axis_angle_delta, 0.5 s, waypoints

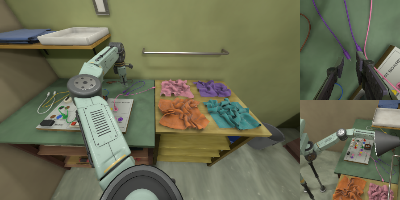R 891 63 84, 1 0 -100, -96 -28 -1, 26. Base. Camera 237 -15 513, 72 -13 -69, -18 -98 0

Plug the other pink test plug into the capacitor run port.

position: 1.5 0.4 -2.2; rotation: 0.01 0.00 1.00 29.8
base: 0.0 0.0 0.0
